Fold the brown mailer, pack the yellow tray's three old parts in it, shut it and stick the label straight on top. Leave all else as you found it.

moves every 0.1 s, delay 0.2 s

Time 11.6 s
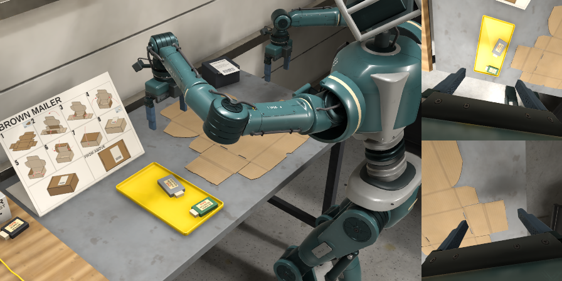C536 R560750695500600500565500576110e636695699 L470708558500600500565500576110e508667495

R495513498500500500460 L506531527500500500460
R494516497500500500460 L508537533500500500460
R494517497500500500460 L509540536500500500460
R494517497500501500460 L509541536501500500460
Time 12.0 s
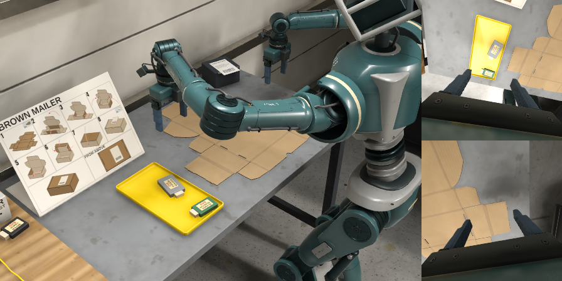C536 R558755694500600500565500576082e634697698 L473720568500600499565500576078e505667501

R494518498500501500460 L509541536501501500460
R494517498500500500460 L509541536501501500460e486512531
R495517499500500500460 L509540536501500500460e487514532
R495517499500500501460 L509541536501500500460
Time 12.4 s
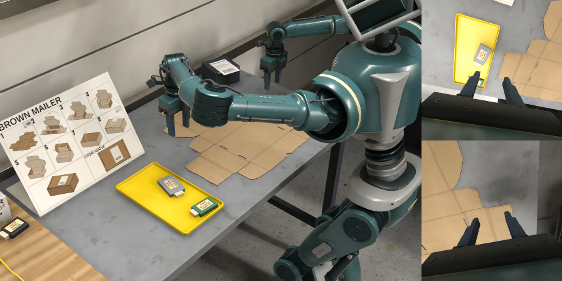C536 R555764693500600500566500575042e631700697 L477740586500600500566500575038e499669514

R495518500501500501463 L508541537501500501467
R496518501 L509540537
R496517501500500500500 L509541536
R496517501 L508542534
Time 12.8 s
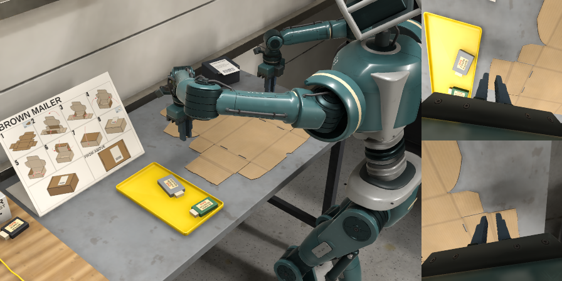C536 R554770693500600500566500575010e629704696 L480755599500600500566500575006e495675530

R495518502 L508544531e501520540
R496517502 L508544528
R497514501 L506536522500500500500
R498510501 L504525514
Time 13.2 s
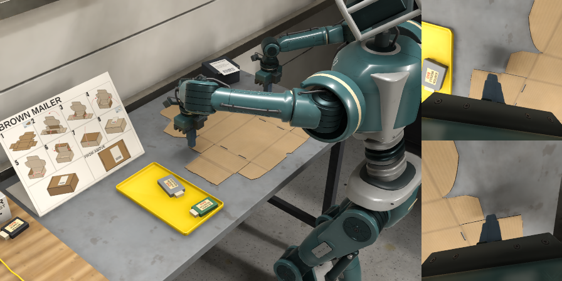C536 R552778693500600500566500575000e626708695 L484774613500600500566500575000e494684547

R499512500 L501520507
R500514500 L500517502
R500510500 L500510501
L500506500
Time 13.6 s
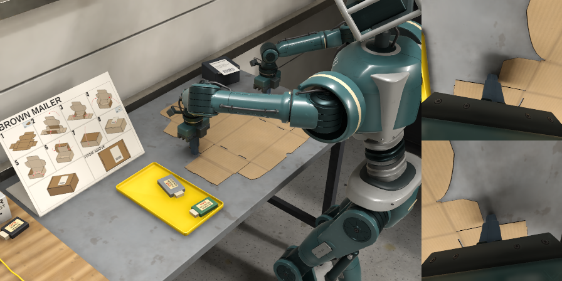C536 R551783693500600500566500575000e625710693 L485783616500600499566500576000e495690553

hold
hold
R495504495 L503505504
R490503490 L506503507
R490503489 L507503508
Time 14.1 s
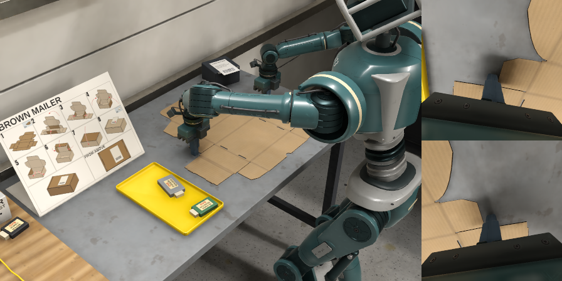C536 R551783693500600501566499575000e625710693 L485783616499600499565501576000e496690553

R494501493 L504501505
R496491495e498493501 L504491505
R494479493 L506479507
R490471489 L510471510
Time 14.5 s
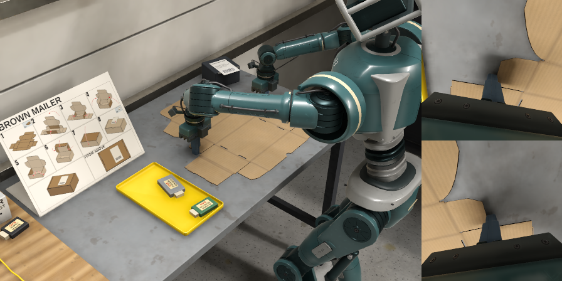C536 R549782691501600501566499575000e623710693 L485782617499600498565502576000e496689554

R489474486 L512473512
R490484488 L510484510e501490503
Le501495504
hold
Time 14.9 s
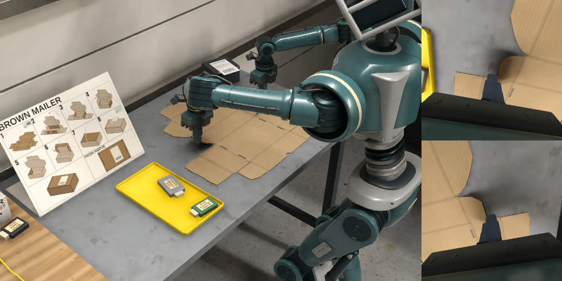C536 R547771688500600501566499575000e621705693 L488771621499600499565501576000e496684554

hold
hold
hold
R506509506 L495509494
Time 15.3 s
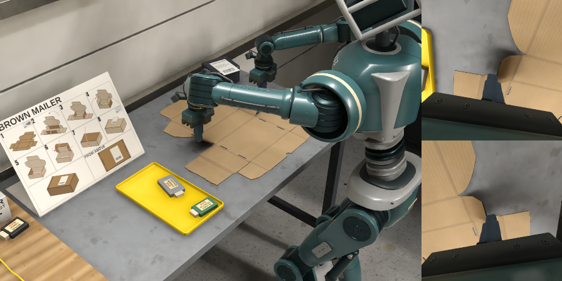C536 R547771688500600501566499575000e621705693 L488771621499600499565501576000e496683555

R514517514 L488517486
R512526513 L489525487
R504528505 L496527495
R497519497 L503519503
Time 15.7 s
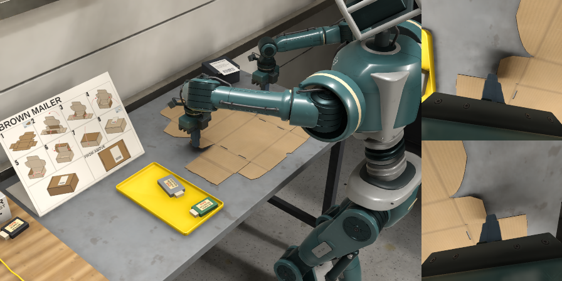C536 R550778692500600500566500575000e625708694 L485778617500600500566500575000e495687552

R493505492499500501500 L507505509501500499500
R491493490495500505500 L508493510506500495500
R492488490490500509500 L509487509511500491500e496500484
R490486489487499512500 L510486510514500488500e496501479
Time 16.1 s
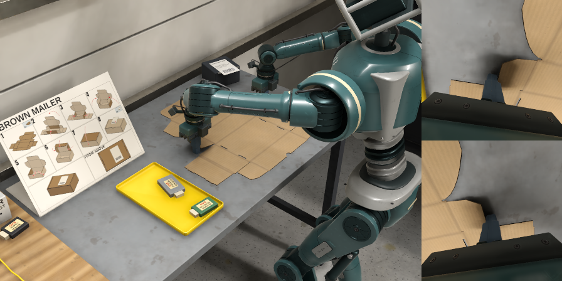C536 R549781690497600497566504575000e624710693 L486781619503600503565496576000e495690553

R490488488486499513500 L511487511514500487500
R488489486486500513500 L512489512514500487500
R487489484487500511500 L514489515512501489500
R484486482495500504500 L516487518505500496500
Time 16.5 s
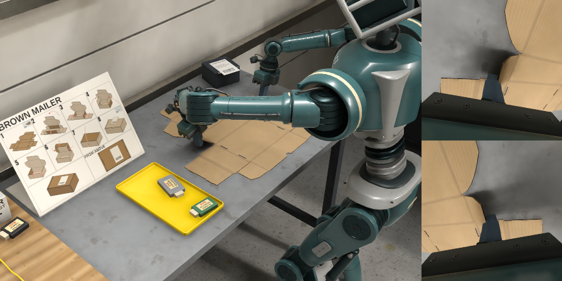C536 R545776686480596478563530572000e630711694 L490776623520595523562470572000e494692544

R482486480504500497500 L519486521497500504500
R480491479510500492500e466489496 L519491521490500509500e506481536
R481498480512500489500e460489492 L518498520487500511500e510482543
R484504483512500488500e459492487 L516504518487500511500e513488545
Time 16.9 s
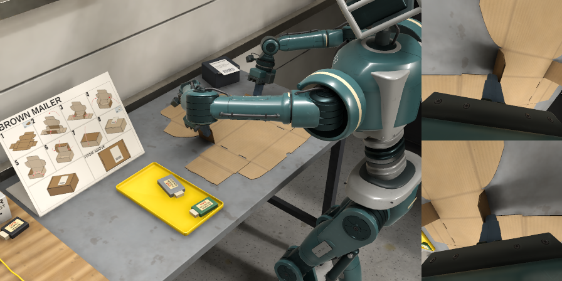C536 R538771678482596480563527573000e623709693 L497771631518596521563473572000e495689551

R486509485512500489500 L514509515488500511500
R487516486510500491500 L513516514490500509500
R488522487507500494500 L512523513493500506500
R492523491 L508523509497500503500
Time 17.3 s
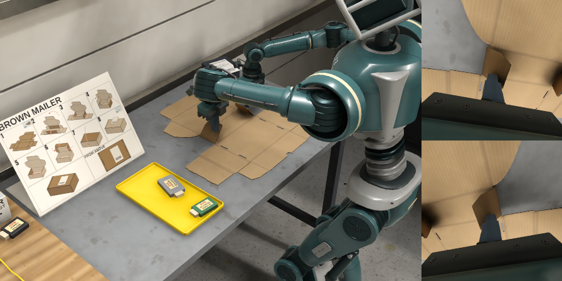C536 R531775671497600497565504575000e607708686 L504774638503600503566496575000e501686570

R496517495 L504516504
R499497498500500500500 L501497501
R500479499 L500478500
R504461501 L500461496
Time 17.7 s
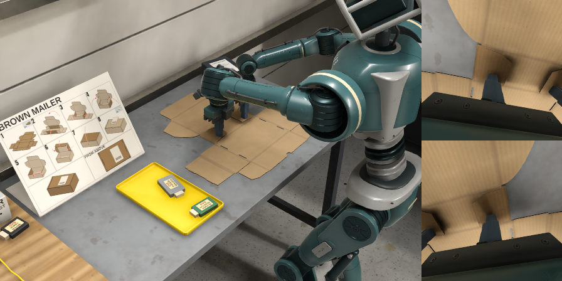C536 R529780668500600500566500576000e602710682 L506780641500600500566500575000e504690574

R512454499e512477515 L502454488e492467483
R529467496e525483520 L507467471e488470473
R546487494e539494522 L511487455e486479463
R555500492e546501520 L513500447e487487460
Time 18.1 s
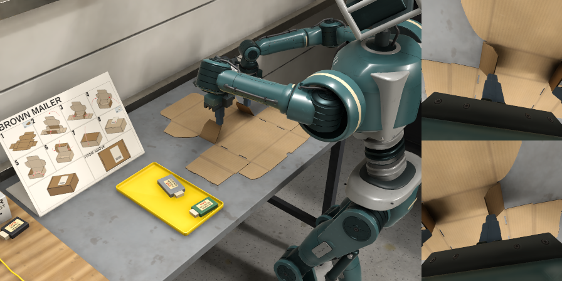C536 R538763667499600500566500576000e608703688 L508763632500600501566500575000e500678566

R556505491e545502516 L514505445
R556510491e545503512 L515510445
R555514490e545504509 L515513446e492506459
R555515490 L515514447e493516456
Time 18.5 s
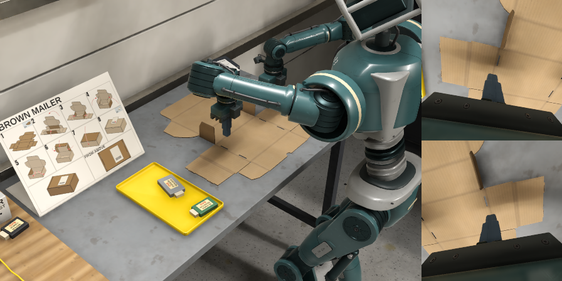C536 R562766664499600500566500576000e628703696 L514766609500600501566499575000e496673549

R554515490 L515515448e495524452
R552519490 L515519449499500500500e498524454
R547523490 L514522455e501525460
R531524492e520503497 L510524471e502522476
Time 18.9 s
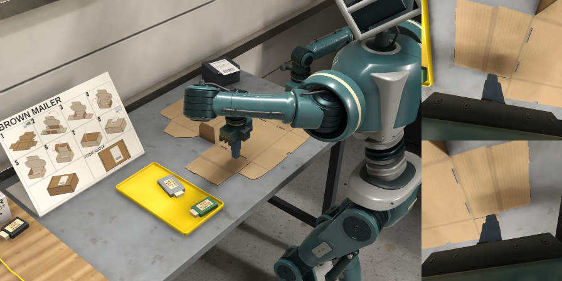C536 R584773660499600500566500575000e647704698 L521773587500600500566500575000e494682529

R514523495e509508497 L506524487
R504521499 L502522496
R501518499 L501517500e500512504
R496509495 L504508504e501515503
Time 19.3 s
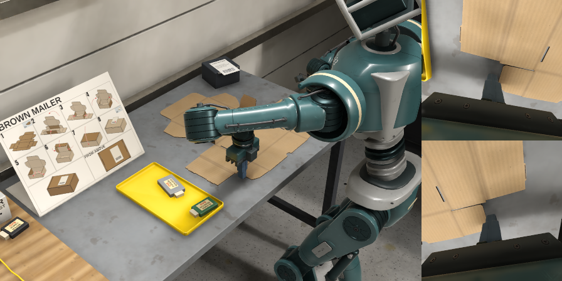C536 R590783659500600500566500575000e653708696 L524783582500600500566500575000e494690523

R492504491 L508503509
R491504490 L508503509
R494502494 L505501506
R495492494 L504491505
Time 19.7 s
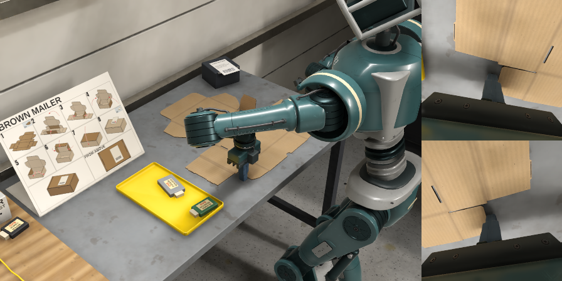C536 R589783658501600501566499575000e651709696 L525783583499600499566501575000e494693525

R493480493 L505479506
R490471489 L509471510
R489473487 L512474512
R491484489 L510484510
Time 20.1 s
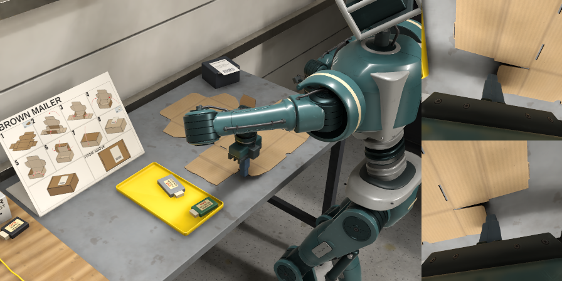C536 R588776656501600502566498575000e649707697 L526776584499600499565502576000e494690525

hold
R497501496 L504501504
hold
R498503498 L502503501
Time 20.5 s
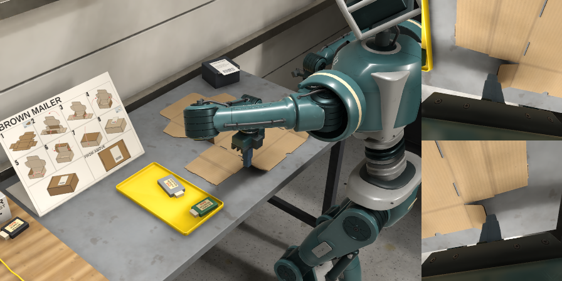C536 R586772654501600501566499575000e647706697 L528771586499600499565502576000e494688526

R506509506 L495509493
R512516513 L488516486
R511524512 L489524488e502507488
R504527505e504506498 L495528495e500509501
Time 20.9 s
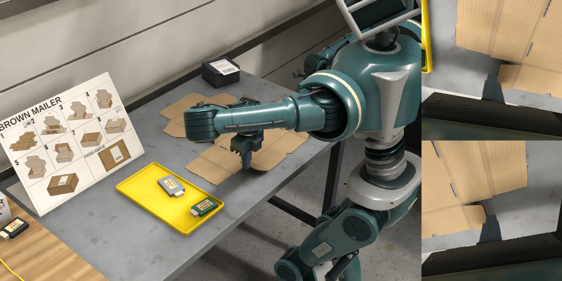C536 R589775657500600500566500575000e651707697 L525775583500600500566500575000e495690522

R497519497 L503519504
R492505492499500501500 L507505509501500499500
R492494490495500505500 L508493509506500495500
R491487491490500510500 L508487509511500491500
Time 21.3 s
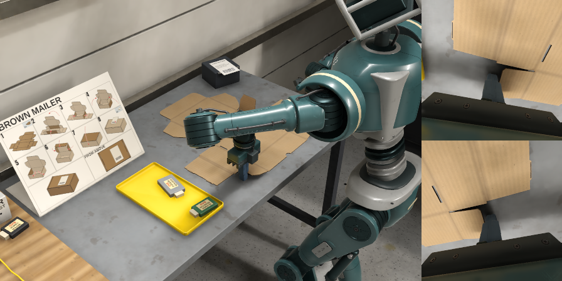C536 R588782657499600499566501575000e651709696 L525782584501600501566499576000e494693525

R490485489487500513500 L510486510514500488500
R489487488486500513500 L511487511514500487500
R488488486486500513500 L512488513514500487500
R486488484487500511500 L514488515513500489500
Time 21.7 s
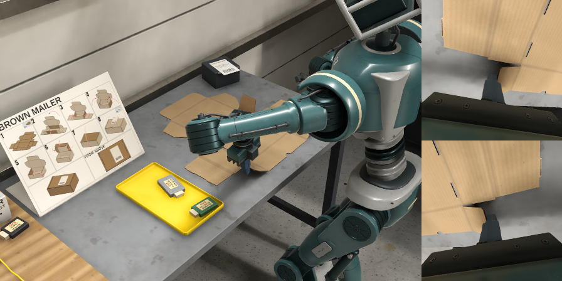C536 R585776653483597481563526573000e660706696 L529776588517596520563474573000e497692513

R484487483495500504500 L516487518505500496500e497498510
R482487480504500497500 L519486521496500503500e490495536
R480492479509500492500 L519491522491500508500e489495555
R481498481512500490500 L518498520488500511500
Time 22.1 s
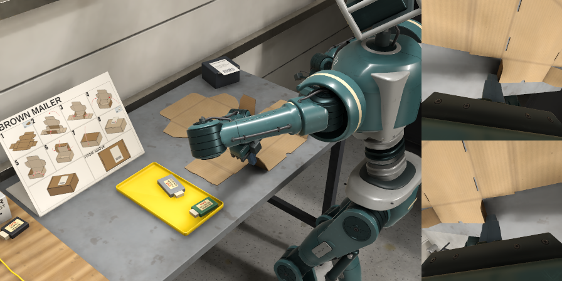C536 R578771645480595477562530572000e656707696 L536771596520595523562470572000e496691517

R484504483513500489500e437507495 L516504517487500512500
R486509485513500489500 L514509515488500511500
R487516486510500491500 L513516514491500509500
R488522487506500494500 L512522513494500506500
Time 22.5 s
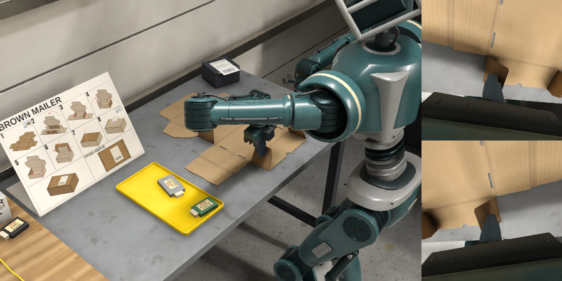C536 R572773638494600494565508575000e629711694 L541773602505600506565492576000e494691545

R492523491503500497500 L508523509496500503500
R496516496 L504516505
R499498498 L501498501
R500482499 L500481500
